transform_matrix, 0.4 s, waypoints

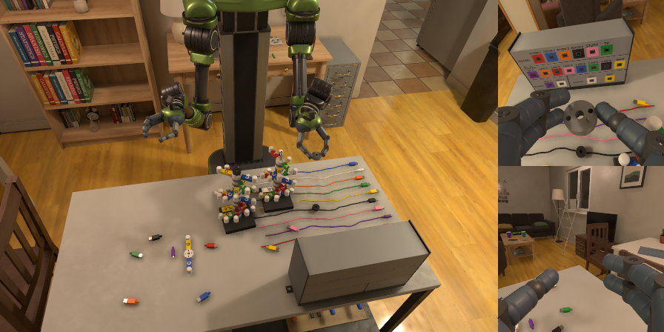R 569 -437 1097, 81 -58 -2, -57 -81 13, 44, tips 0 -31 145, 12 30 146, -12 30 147. L 711 104 1058, 87 5 -50, -7 -97 -22, 27, tips 0 23 146, 12 -19 146, -12 -23 147. Base. Camera 1475 -298 1837, -68 15 -72, 19 98 2
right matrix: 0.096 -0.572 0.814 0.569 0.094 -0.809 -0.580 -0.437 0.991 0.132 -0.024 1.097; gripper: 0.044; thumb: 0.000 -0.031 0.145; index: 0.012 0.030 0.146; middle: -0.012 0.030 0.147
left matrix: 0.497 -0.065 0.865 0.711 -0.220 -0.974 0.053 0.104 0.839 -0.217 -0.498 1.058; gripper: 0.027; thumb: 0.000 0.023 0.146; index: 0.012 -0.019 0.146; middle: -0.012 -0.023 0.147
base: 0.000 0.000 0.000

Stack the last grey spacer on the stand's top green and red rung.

right matrix: 0.102 -0.572 0.814 0.569 0.095 -0.809 -0.580 -0.437 0.990 0.136 -0.029 1.096; index: 0.012 0.029 0.146
left matrix: 0.501 -0.057 0.864 0.621 -0.215 -0.975 0.060 0.030 0.838 -0.216 -0.500 1.073; gripper: 0.013; thumb: 0.000 0.020 0.145; index: 0.012 -0.021 0.146; middle: -0.012 -0.018 0.146
base: 0.000 0.000 0.001
